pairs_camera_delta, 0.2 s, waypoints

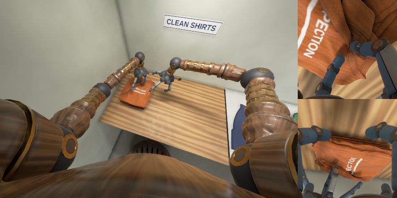R 118 -130 933, -24 41 88, -78 46 -43, 174, tips 0 -55 177, 60 0 179, 0 139 161, -137 0 162. L -85 -180 1043, -4 58 81, -84 -46 29, 24, tips 0 22 179, 146 0 158, 0 -22 179, -145 0 158. Base. Head 5 60. Camera 1734, 0 -50 -87

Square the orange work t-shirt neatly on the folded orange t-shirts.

R: position x=+0 y=+0 z=+0 grip=+1 thumb thumb_x=+0 thumb_y=-1 thumb_z=+0 index index_x=+0 index_y=+1 index_z=+0 middle middle_x=+0 middle_y=+0 middle_z=+0 ring ring_x=-1 ring_y=+0 ring_z=-1 | L: position x=+0 y=-1 z=+0 grip=-1 thumb thumb_x=+0 thumb_y=+0 thumb_z=+0 index index_x=+1 index_y=+0 index_z=+0 middle middle_x=+0 middle_y=+0 middle_z=+0 ring ring_x=+0 ring_y=+0 ring_z=+0 | base forward=+0 left=+0 turn_left=+0.0
